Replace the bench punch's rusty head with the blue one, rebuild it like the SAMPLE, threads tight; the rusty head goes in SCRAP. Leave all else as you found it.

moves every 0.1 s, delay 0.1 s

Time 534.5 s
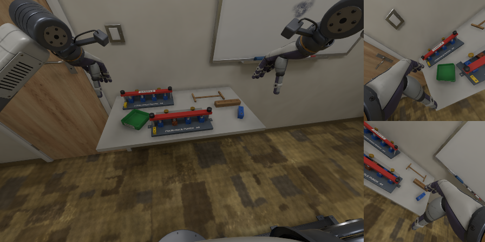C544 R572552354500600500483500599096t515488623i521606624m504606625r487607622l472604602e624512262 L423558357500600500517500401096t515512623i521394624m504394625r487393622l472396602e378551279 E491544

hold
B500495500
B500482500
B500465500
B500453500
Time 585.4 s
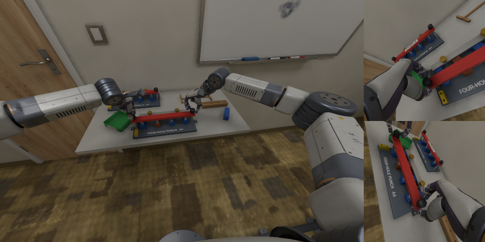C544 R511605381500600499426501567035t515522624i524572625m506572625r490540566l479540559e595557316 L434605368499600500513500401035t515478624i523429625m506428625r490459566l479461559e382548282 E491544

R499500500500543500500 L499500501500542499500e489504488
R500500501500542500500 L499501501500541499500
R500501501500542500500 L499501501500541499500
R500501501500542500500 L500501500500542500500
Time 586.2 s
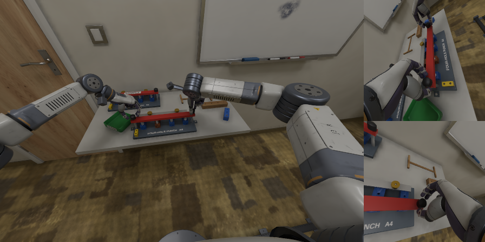C544 R511605381499600500537500593035t515522624i524572625m506572625r490540566l479539560e581553322 L433605368500600500412500453035t515478624i523429625m506428625r490459566l479461559e381560282 E491544

R499502500499555500500 L500501500500555500500
R499502499499547500500t500505500i500495500m500495500 L501500500500548501500i500504500m500504500
R500501499499529499500t500504500i500495500m500495500 L501499500500529501500t500496500i500499500m500504500
Ri500498500m500499500e488481501 Lt500499500m500504500e515495509
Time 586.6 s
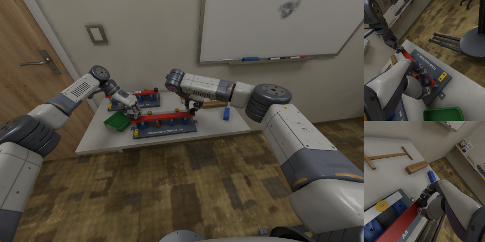C544 R511606381500600500589500546025t515527624i524566625m506566625r490540566l479539560e562556326 L434606368501600500402501522025t515474624i524435625m506433625r490459566l479461559e400563296 E491544

Rt501511497i499495498m500495498r500500499l500501499 Lt500494498i499503499m500502499r500500499
Rt502521493i498491497m500491496r500500497l501500497 Lt501484495i499509498m499505497r500500497l500500498
Rt502527490i498488496m499488495l501500497 Lt502477492i498512497m499509496
R501499500500493500500t502524491r500500497l501501497 L500499500500494501500t502483495i499509498m500507498r500500497l501500497
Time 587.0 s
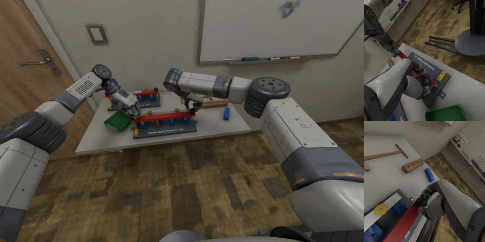C544 R511606381500600500590500543020t516530624i523564625m506565625r490540564l479539558e558551326 L434606368500600500403500525021t515471624i524435625m506435624r490459564l479461558e404562298 E491544

R501499500500474500500i498487496m500488495r500500497l501500497 L500499500501474501500t502482495i498509498m500507498r500500497
R501499500500456501500t500519494i499490497m500490496r500500497l500500498 L500499500501455501500t502483495m500506498l501499498e449507466
R501499500500446501500t500521493i499490497r500500497l500500498e550492490 L500499499501446500500t502482494i498510497m500507497r500500497l500500498
R501499500500445500500t501523492i499489497m500489496r500500497l500500498 L500500500500445499500t502478492i498513496m500509496l500500498
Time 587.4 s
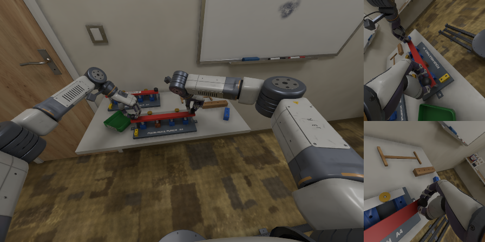C544 R511606381500600499565500576019t516529624i524563625m506564625r491540560l479539555e567550326 L434606368499600500401499483020t515470624i523435625m506436624r490459561l479460555e393564291 E491544

R501499500501447500500l500501498 L500499500501448499500t502475491i498514496m500510496r500499497l500500498
R501499500501451501500t501522492i498490497m500490496r499501498l500501498e541501485 L500499500501452499500t502478492i498512496m500509496r500499497l500499498
R501499500500454501500t500520493i498492497m499491496 L500499500500455500500t503476491i498514496m499510496l500499498
R501499501500456500500t500518495m499492497l500501499 L500499501500456500500r500499498
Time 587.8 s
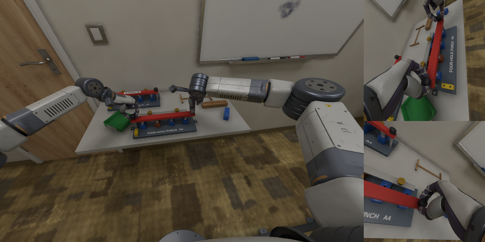C544 R511606381500600500499500600019t516529624i524563625m507564625r490540557l479540552e585549320 L433606368500600500436500423019t514470624i523436625m507436624r490459558l478460552e379562279 E491544

R501499501500456500500t500517495i499492498r500502499e523499488 L500499501500456500500t504476491i498513496l500499499
R501499501500457501500i499492498l500501499 L500499501500457500500t504477492r500499499
R501499501500458501500 L500499501500458500500
R500499501501458501500 L500499501500458500500t503481493i498511496m500507497r500499499
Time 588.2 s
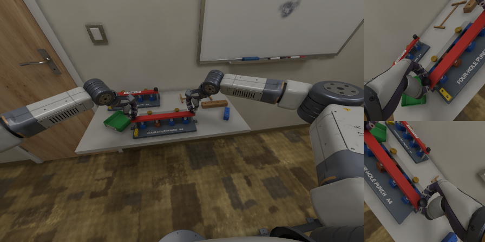C544 R511605381501600499442501582019t516529624i524563625m506564625r490542556l478542551e594549316 L434605368500600500491500400019t514470624i524436625m505436624r490458556l478458551e378558278 E491544

R500499501501458501500t500516495i499493498m500493497 L500499501500457500500t503486496i499508497m500504498
R500499502500458501500e489522506 L499499500500458500500t503484495i499509497m500505498
R500498502500456501500e479531510 L499499500500457500500t503485496i499508498
R500498501500452501500t499515495 L499498501500452500500t503481494i498510497m500507497
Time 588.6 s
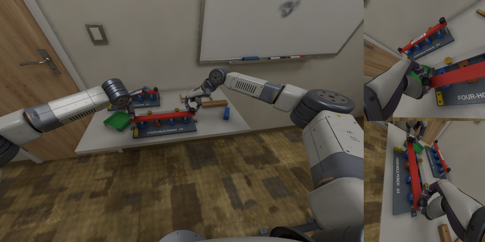C544 R511605381501600499407501536020t516529624i524563625m506564625r490542556l478542551e593555317 L434605368500600501549500413020t515471624i524436625m506436624r490457556l478458551e385558285 E491544

R500498501500448501500 L500497501499447500500t503483495m500506498
R499497501500445500500 L500497500499446500500t503479493m500506497e544496528
R499497501500446500500t499519494i498490497m500491497 L500497500499448500500t504475491i498512496m500508496e543482525
R499496500500463501500t500521493m500490496 L500496500500464501500t504475491i498513496m500509496
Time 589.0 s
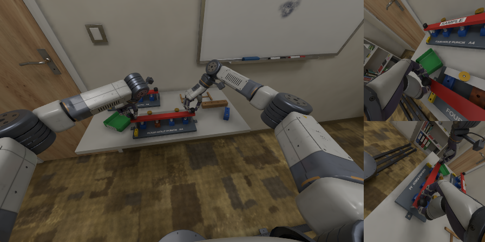C544 R512605381501600500407501464020t516529624i524564625m506564625r490542556l478542551e577562323 L434605368501600500595500468020t514471624i524436625m506437624r490457556l478458551e400559296 E491544

R499497500500484501500i498489497 L500496500500484501500e514490507
hold
Rt500520494i498490497
Rt500518494i498491497m499491496 Lt504478493i498512496m500508497
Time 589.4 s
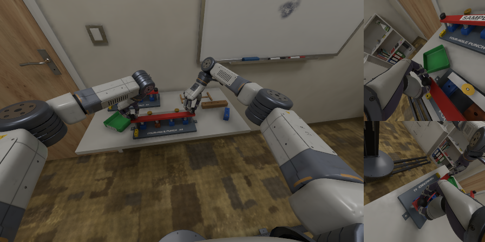C544 R512605381500600500417500444019t515530624i524563625m507564625r490542556l478542551e564560326 L434606368500600500600500490019t514471624i524436625m506436624r490457556l478458551e408555300 E491544

R499496500t500517494i499492497 Lt504479493m500507497
R499492500t500515496i499493498m499492497 Lt504480493i498511496
R499488503500504500500t500513496i499494498m500493497 Lt504481494i498510496m500506497
R500486506500511500500t501512497i499496499m500494498 Lt504482494
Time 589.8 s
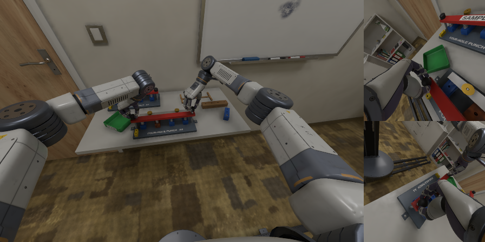C544 R511603381500600500417500444019t514529624i524562625m506564625r490542556l478542551e564559326 L434606368500600500600500490020t514471624i524436625m506436625r490457556l478458551e408555300 E491544

R502488513500522500500 Lt504481494i498510497
R503493519500532500500t502513496i499495498 Lt505478492i498512496m500508497
R503497523500539500500t502514496i499494498m500493497e526500494 Lt505475491i498513496m500509496
R503499525501542500500t502516496i499493498m500491497e527499494
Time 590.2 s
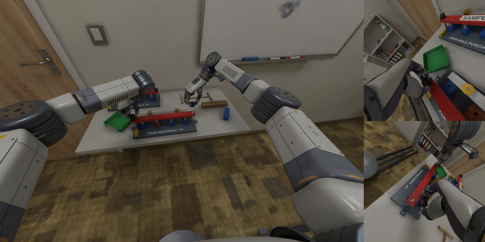C544 R512599387500600499403500475020t514529624i524563625m506565625r490542556l478542551e568558325 L434606368500600500599500490020t515471624i523436625m506436624r490457556l478458551e408555300 E491544

R503499525501543500500t503521493i498491497m500489495e525496494 Lt504476491
R503500526501543500500t503524492i498489497m499488495e519495495
R503501526501543500500t503523492i498490497e514493496
R502503526501543501500t503522493e509493497 Lt504477492m500508497
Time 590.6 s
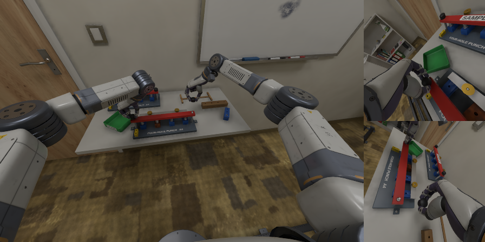C544 R513599398501600499406501535019t514530624i524563625m506564625r490542556l478542551e577557323 L434605368500600500599500490020t515471624i523436625m506436624r490457556l478458551e408555300 E491544

R503514525501544501500t503520493m500489496e503494500
R503528525501543500500t503519494i499491497m500490496 Lt504478493i498512496m500507497
R502543525501542499500t503518494i499492497 Lt504479493
R501554524500540499500t502517495m500491497 Lt504480493i498511496
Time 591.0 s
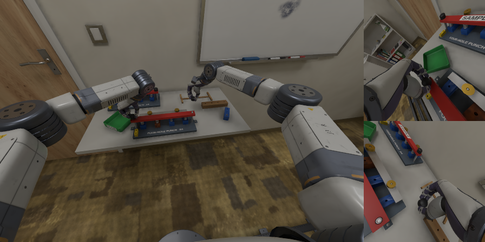C544 R514606409500600499443500582019t515530624i524563625m506564625r490542556l478542551e578555323 L434605368500600500600500490020t515471624i523436625m506436624r490457556l478458551e408554300 E491544

R502555520501534500500 Lm500506497
R502546515501525500500 Lt504481494
R502530508501514499500 Lt504478493i499512496m500507497
R500517503t502515496i499493498m500492497 Lt504477492m500508497
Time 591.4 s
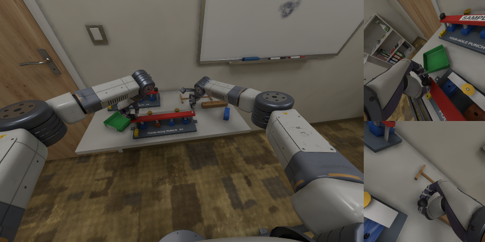C544 R515627416499600499483501599019t515529624i524563625m506564625r490542556l478542551e567562325 L434605368500600500599500490020t515471624i523436625m506436624r490457556l478458551e408554300 E491544

R500507500t501506499i499497500m500497499 Lt504476492i498513496
Rt500499500i500501500m500501500 Lt504477492
Rt500498500i500503500m500503500 Lt504478492i498512496m500507497
R500500499500501500500t500496500i500505500m500505500 Lt504479493
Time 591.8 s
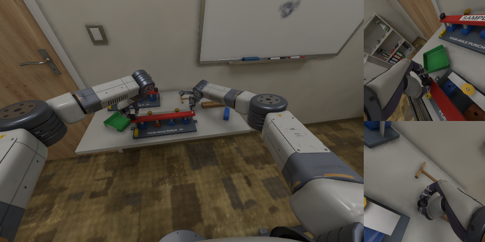C544 R515629417500600500485500599022t515528624i524564625m506565625r490542556l478542551e564564325 L434605368500600500600500490020t515471624i523436625m506436625r490457556l478458551e408554300 E491544

Rt500492500i500509500m500509500r500500503l500499503 Lt504480493i498511496m500506497
R500499499500500500500m500507500r500499504 Li498511496
Rt500496500m500503500r500497504l501498506 Lt504481494m500506498
Rr500499505 Lt504479493
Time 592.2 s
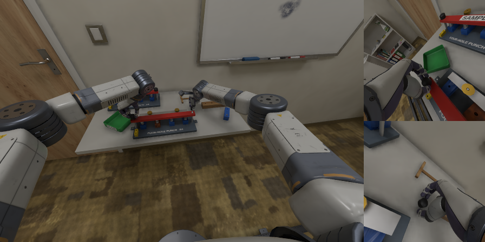C544 R515630417500600500485500599038t515520624i524573625m506574625r490542559l478541554e564564325 L434605368500600500600500490020t515471624i523436625m506436624r490457556l478458551e408554300 E491544

Rr500499505l500500503
Rr500500504l500500502
Rl500500502
Lt504480493
Rr500500501
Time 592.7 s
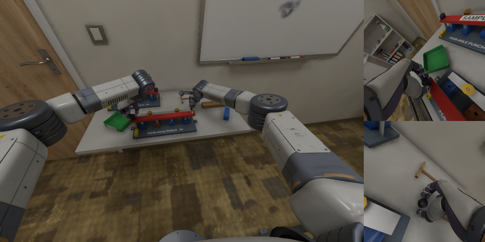C544 R515629417500600500485500599038t515520624i524573625m506573625r490540565l478540559e564564325 L434605368500600500600500490020t515471624i523436625m506436625r490457556l478458551e408554300 E491544

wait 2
R500497500
R500493500e500494501
R500487500e502489500
R501481499t500499500i500502500m500502500
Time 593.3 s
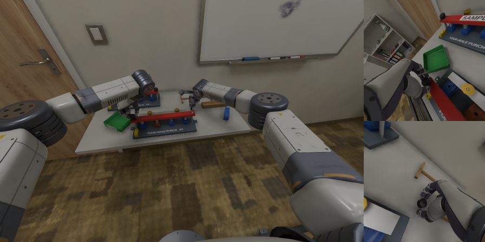C544 R515628417500600500485500599038t515520624i524573625m506573625r490540566l478540559e564563325 L434605368500600500600500490020t515471624i523436625m506436625r490457556l478458551e408554300 E491544

R504479495500494500500
R508479491500486500500
R515482483500474500500 Lt504481494
R521483476500464500500
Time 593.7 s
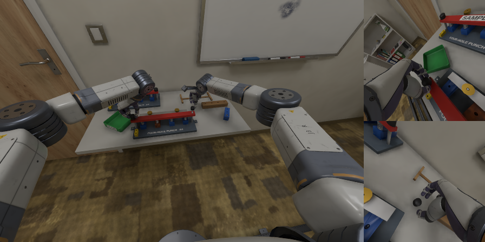C544 R517620414500600500473500596041t514519624i524575625m506575625r490540566l478540559e570559325 L434605368500600500599500490020t515471624i523436625m506436625r490457556l478458551e408554300 E491544

R524484473500458501500
R523484473499458501500
R523484473499459500500
R523484473500459500500e515502493
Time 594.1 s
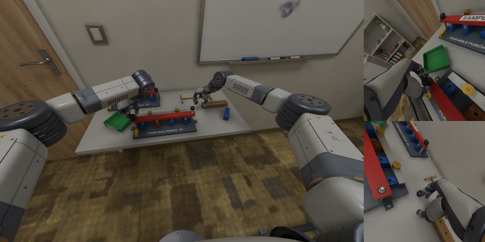C544 R526613404500600500425500566041t514519624i524575625m506575625r490540566l478540559e586561320 L434605368500600500600500490020t515471624i523436625m506436625r490457556l478458551e408554300 E491544

R522485474500461501500e509500496
R520485475499462501500e502497499
R517487479499469500500e498497502
R512490486499477500500
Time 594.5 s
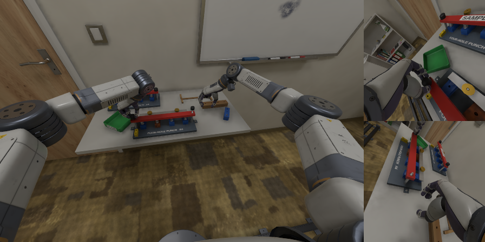C544 R535607394500600500402500518041t514519624i524575625m506575625r490540566l478540559e591561318 L434605368500600500600500490020t515471624i523436625m506436625r490457556l478458551e408554300 E491544

R507495492499487500500
hold
hold
R500500499
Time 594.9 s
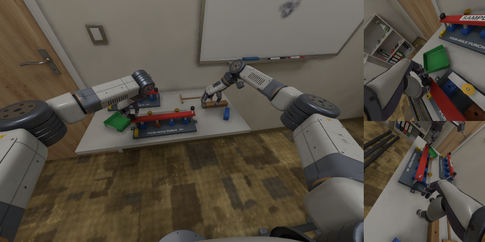C544 R537605391500600500400500502041t514519624i524575625m506575625r490540566l478540559e590560318 L434605368500600500599500490020t515471624i523436625m506436625r490457556l478458551e408554300 E491544

L500499500
Re500501500 L500500500e500495500
L500501500
Lt502486496i499508497m500504498
L500500500500499500500t501495499i500503499m500501499
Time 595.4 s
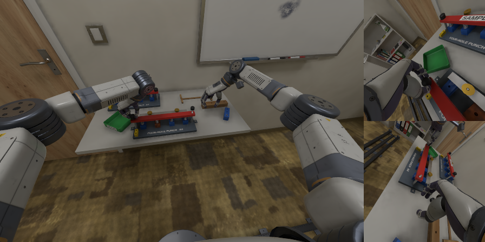C544 R537605391500600500400500503041t514519624i524575625m506575625r490540566l478540559e589560318 L434606368499600500599501490020t515471624i523437625m506437625r490457556l478458551e408553300 E491544

Re500500500 L500500500500498500500t500501500i500499500m500499500e501495500
L500499500t500503500i500497500m500497500e501494500
L500499500500499500500t500505500i500495500m500495500
L500499500t501507500i500492500m500491500r500502504l501502502
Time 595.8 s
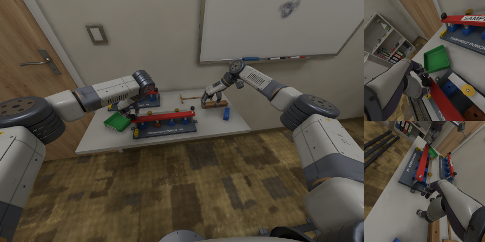C544 R537605391500600500400500503041t514519624i524575625m506575625r490540566l478540559e589560318 L434605368499600500600501492025t514474624i524434625m506434625r490457556l478458551e408552301 E491544

L500499499500504500500i500494501m500494501r500501504l501503503
L500499499500520500500t500503500r500502507l500502505
L499499500500536500500
L499500500500545500500r500500504l500500502e464491480
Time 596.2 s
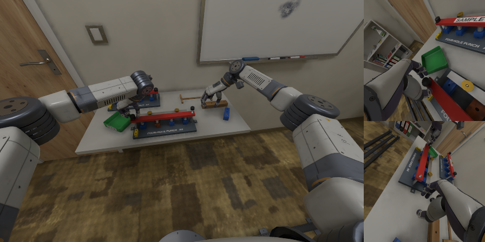C544 R537606391500600500400500503041t514519624i524575625m506575625r490540566l478540559e589560318 L433605368499600500597501475038t515480624i524427626m506427625r490459562l478461555e405551299 E491544

L499500499500547500500t500499500r500500502l501500502
L500499500500547500500r500500502
L501500500499547500500l500500502
L500500500500546499500r500500501l500500502e470500475
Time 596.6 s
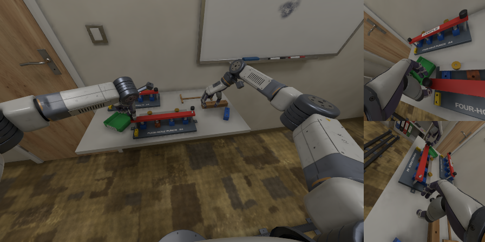C544 R537605391500600500400500503041t514519624i524575625m506575625r490540566l478540559e589560318 L433605368499600500560501420037t515479624i524427626m506427626r490460565l479461558e391549290 E491544

L500501499500546499500
L499500500500546499500
L500500500500546500500
L499501501500545500500
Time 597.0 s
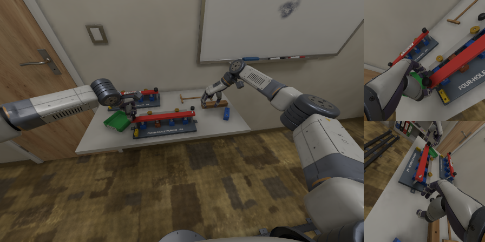C544 R537605391500600500400500503041t514519624i524575625m506575625r490540566l478540559e590560318 L434605368499600500499500400037t515479624i524427626m506427626r490460566l479461559e380550281 E491544

L500501501500543499500
L499501501500542499500
L500501501500543499500t500499500i500502500m500502500
L500501500500543500500t500495500i500506500m500505500
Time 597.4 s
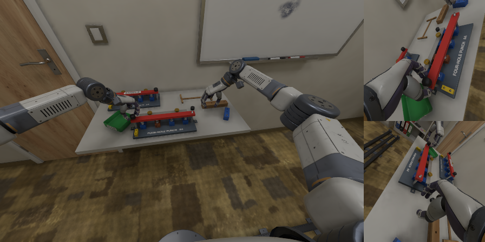C544 R537605391500600500400500503041t514519624i524575625m506575625r490540566l478540559e589560318 L433605368500600500442500419037t515479624i524427626m506427626r490460566l479461559e377554278 E491544

L500501500500545500500i500506500m500505500e518511518
L501500500500535500500t500496500i500506500m500506500
L501500500501518500500t500496500i500505500m500505500
L500500500500505500500t500496500m500504500
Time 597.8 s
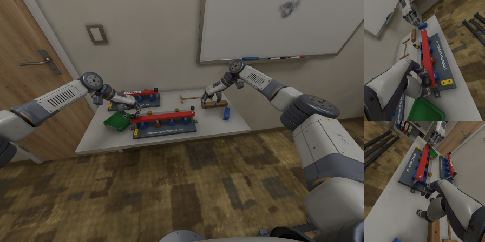C544 R537605391500600500400500503041t514519624i524575625m506575625r490540566l478540559e589560318 L434606368500600500409500459025t515474624i524434626m506434626r490460566l479461559e383559284 E491544

Lt500499500m500501500
L500500500t501489497i499507498m500506497r500500499l500500499
Lt502479493i498512496m499511495r500500497l501500497
L500500500500488500500t502477492i498512496m499512495
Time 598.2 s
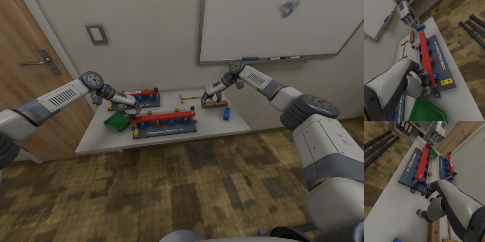C544 R537605391500600500400500503041t514519624i524575625m506575625r490540566l478540559e589560318 L434606368500600500408500461021t515472624i524437626m506436625r490460565l479461559e384559285 E491544

L499499500500470501500t502477492i498513496m499513495r500500497l501499497
L499499500501458501500t502476492r500500497l501500497
L500499500501457500500t502478492l500500498e485482485
L500500500500459499500t501481494i498512496m500511496r500500497l500500498
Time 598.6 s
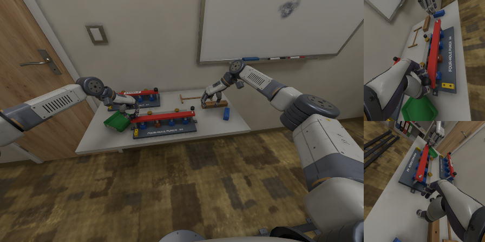C544 R537605391500600500400500503041t514519624i524575625m506575625r490540566l478540559e589560319 L433606368499600500432499427019t516470624i524438626m505437625r491460561l480461555e379557280 E491544

L500500500500458499500t501485496i498510497m501509497l500500498
L500501500500456500500t500487496i498508497m501507497r499499497l500499498
L500500500500454500500t500490498i498507498m500506498
L500499500500451500500t500492498i499506498m500505498l500499499
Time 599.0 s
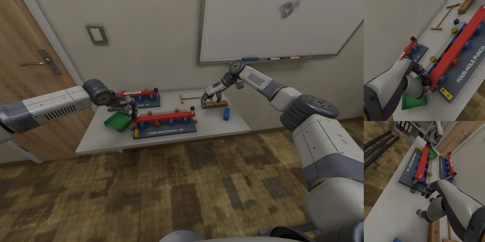C544 R537606391500600500400500503041t514519624i524575625m506575625r490540566l478540559e589561318 L434606368500600500486500401019t515471624i524437625m506436625r490459558l479460552e378551278 E491544

L500499500500448500500m500506498r500499499l500499499
L500498500500447500500
L500498500500447500500t500490497r500499499l500499499e535497529
L500498500500447500500t501488497i498507498m500507497r500499499
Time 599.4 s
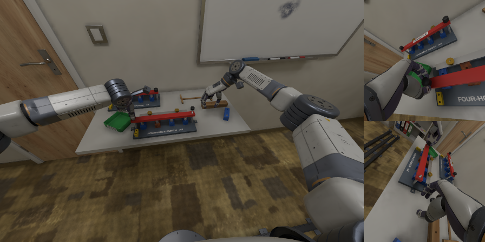C544 R537606391500600500400500503041t514519624i524575625m506575625r490540566l478540559e589561318 L433605368500600500555500416020t515472624i524438625m506436625r490458557l478459551e386550286 E491544

L501498500500456501500t501486496i498508498m500508497
L501500500499476501500t501484495i498509497m500509496
Lt501483495
hold
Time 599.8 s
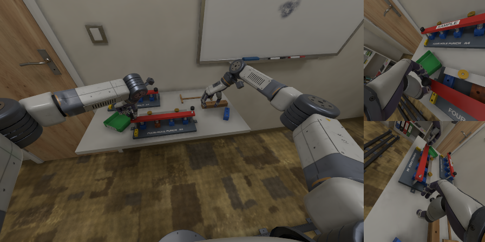C544 R537605391500600500400500503041t514519624i524575625m506575625r490540566l478540559e589560318 L433605368499600500588501452019t515472624i524438625m507437625r490458556l478458551e398550295 E491544

hold
Lt501486496i499507498m499508497
Lt501488497i499506498m499506497
hold
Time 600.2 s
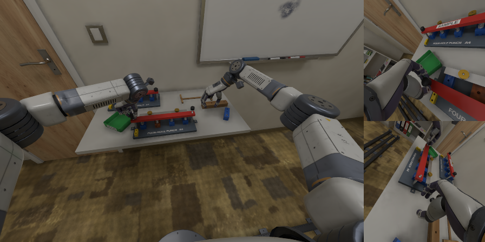C544 R537605391500600500400500503041t514519624i524575625m506575625r490540566l478540559e589560318 L433605368499600500588501452020t515472624i524438625m506437625r490458556l478458551e398550296 E491544

L500500500
Lt501487497i498507498m500507498
Lt501485496m500508497
Li498508498
